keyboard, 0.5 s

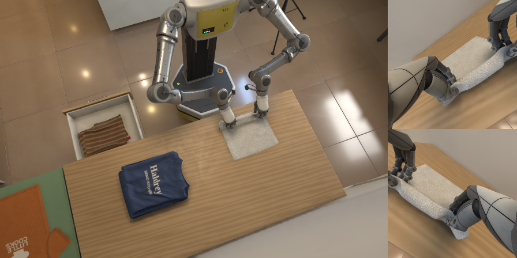R 225 1608 604, 10 100 -1, 42 -5 -91, 7, tips 16 38 134, 24 61 134, 6 62 134, -11 59 132. L 384 1608 663, -8 100 -6, -25 4 97, 6, tips 17 -40 133, 24 -62 135, 7 -63 135, -12 -59 132. Base. Camera 2459, 0 94 33, 100 0 0

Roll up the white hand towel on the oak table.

R> r5 s1 i14 j5 x7 thumb 0 1 0 middle 0 -1 0 L> r5 s1 i14 j5 x6 ring 0 1 0
